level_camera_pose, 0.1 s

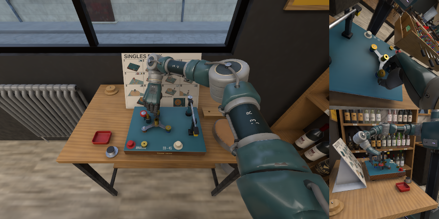R -38 462 441, 1 100 0, -21 0 -98, 18, tips 15 24 125, 15 70 125, 6 43 74, -10 40 66, -21 39 60. Base. Camera 1346, 0 71 70, 100 0 0
R490616360501600500479500402018t500500500i500500500m500500500r500500500l500500500 B500500500

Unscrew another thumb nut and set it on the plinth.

R490616360501600500479500402010t500506500i500496500l501500500
